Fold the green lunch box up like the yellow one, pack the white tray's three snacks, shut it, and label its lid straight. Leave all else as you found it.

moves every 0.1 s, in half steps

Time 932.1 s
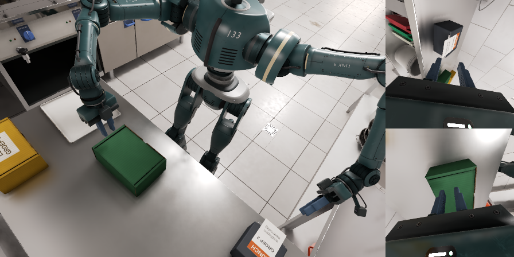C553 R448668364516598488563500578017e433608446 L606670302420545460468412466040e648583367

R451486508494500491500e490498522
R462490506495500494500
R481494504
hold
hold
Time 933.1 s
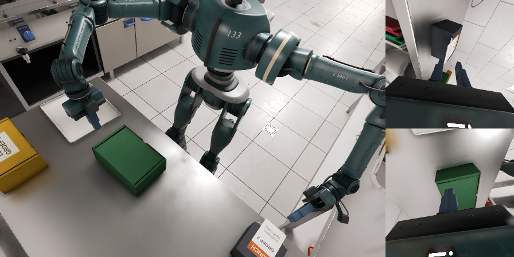C553 R441666366520597484563500578000e431608449 L598680299416528454480404478025e653599365

R498500499 L456540479481500516500
L457524478488498511497
L457510475492498509500
L459504479493500507500
L476504486
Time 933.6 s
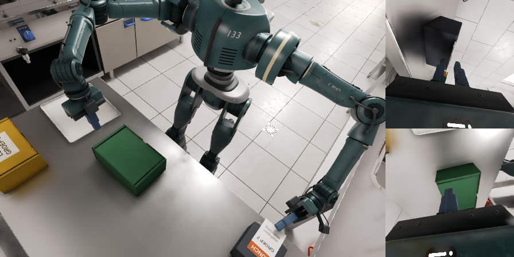C553 R440666366520597484563500578000e431608449 L587684293414515452490401488022e654618364

hold
L500500500
L500500500500500500478
L500500500
hold
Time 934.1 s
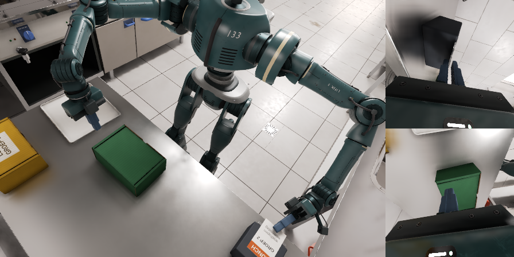C553 R440666366520597484563500578000e431608449 L587684293414515452490401488004e654619364

hold
hold
hold
hold
hold
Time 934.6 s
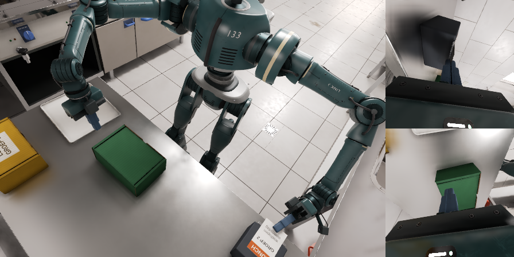C553 R440666366520597484563500578000e431608449 L587684293414514451491401489000e654619364

L512488508
L521470515502500497500
L530452523
L521444526501500498500
L500450529
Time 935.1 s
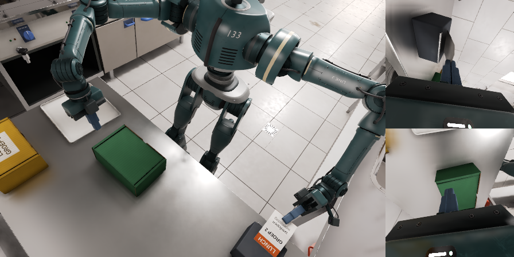C553 R440666366520597484563500578000e431608449 L591674297414516451489401488000e654606365

L475458533501500498500
L448468540
L427478547
L413484549
L404488551502500501500
